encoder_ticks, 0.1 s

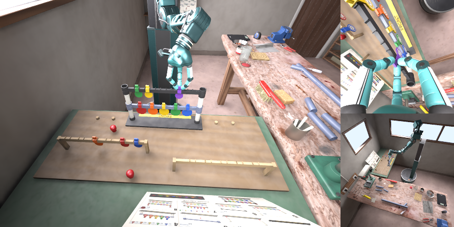R joints -36 33 74 -42 -95 -100, 540 238 239, 13 5 -99, -64 77 -4, 11, tips 0 -15 152, 9 5 150, -13 8 152. Torso joints 829. Base. Camera 1078 321 612, -69 -16 -71, -23 97 1
1638,2428,2893,1570,968,913,11,0,-15,152,9,5,150,-13,8,152,829,0,0,2048

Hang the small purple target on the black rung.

1638,2428,2888,1570,969,915,10,0,-15,152,11,6,150,-13,7,152,829,0,0,2048
